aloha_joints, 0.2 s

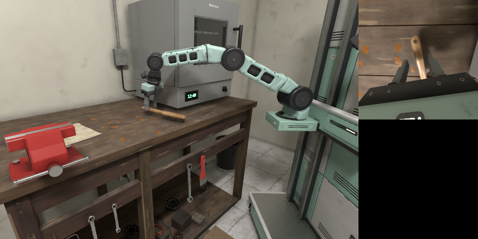R joints -8 55 -8 43 -1 72 -144, 934 -89 825, 17 -11 -98, -53 -85 0, 50. Torso joints 452. Camera 748 852 1090, 4 -94 -33, -100 -4 0
[-0.134, 0.968, -0.139, 0.757, -0.009, 1.250, -2.514, 0.46, 0.452]

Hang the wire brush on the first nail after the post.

[-0.133, 0.968, -0.137, 0.797, -0.010, 1.210, -2.513, 0.46, 0.452]
